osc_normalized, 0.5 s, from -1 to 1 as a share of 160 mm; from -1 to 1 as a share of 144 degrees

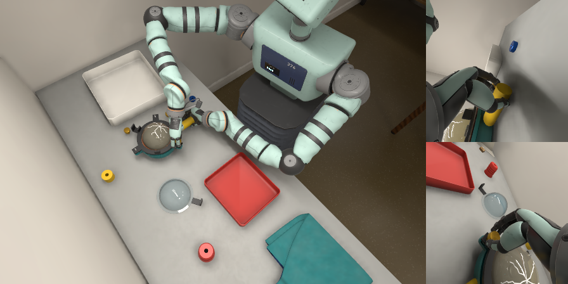R 525 -147 88, -1 -1 -100, 86 51 -2, 18, tips 13 24 104, 18 53 105, 3 55 105. L 405 -215 21, 36 -38 -85, 17 92 -34, 25, tips 14 -19 104, 20 -57 105, 1 -57 105. Base. Camera 810 274 979, -36 -32 -88, -67 74 1

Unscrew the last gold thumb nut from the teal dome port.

[0.001, -0.006, 0.002, 0.001, -0.002, 0.362, 0.92, 0.000, 0.000, 0.000, 0.000, 0.000, 0.000, 0.000, 0.000, 0.000, 0.000, 0.000, 0.000, 0.000, 0.000, 0.000, 0.74, -0.007, 0.000, 0.000, 0.000, 0.000, 0.000, 0.004, 0.006, -0.006, 0.000, 0.000, 0.000]
